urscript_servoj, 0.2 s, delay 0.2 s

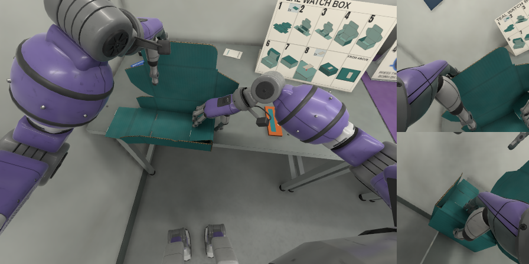R joints 40 42 -42 109 73 -63 -37, 392 -82 914, 3 10 -99, 23 97 10, 60, tips 21 30 124, 21 106 124, 4 103 126, -13 107 121. L joints 59 24 -38 128 22 -99 40, 475 52 1118, 24 -6 -97, -94 22 -25, 96, tips 11 12 123, 21 -106 124, 4 -108 125, -13 -107 121. Torso joints 510. Base. Head -6 60. Camera 102 -7 1388, 50 -5 -87, -10 -99 0
servoj([0.6993, 0.7402, -0.7243, 1.9059, 1.2799, -1.0974, -0.6527]) # right
rq_move(96) # right
set_thumb([0.021, 0.030, 0.124]) # right
set_index([0.021, 0.106, 0.124]) # right
set_middle([0.004, 0.103, 0.126]) # right
set_ring([-0.013, 0.107, 0.121]) # right
servoj([1.0230, 0.4149, -0.6703, 2.2265, 0.3842, -1.7347, 0.7041]) # left
rq_move(0) # left
set_thumb([0.011, 0.012, 0.123]) # left
set_index([0.021, -0.106, 0.124]) # left
set_middle([0.004, -0.108, 0.125]) # left
set_ring([-0.013, -0.107, 0.121]) # left
set_torso([0.510])
set_base([0.000, 0.000, 0.0000])
set_head([-0.1007, 1.0500])

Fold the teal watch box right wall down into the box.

servoj([0.7761, 0.6983, -0.7902, 1.9012, 1.1788, -1.2108, -0.5543]) # right
rq_move(97) # right
set_index([0.021, 0.107, 0.124]) # right
set_middle([0.005, 0.103, 0.126]) # right
set_ring([-0.012, 0.106, 0.121]) # right
set_index([0.021, -0.105, 0.125]) # left
set_ring([-0.012, -0.107, 0.122]) # left
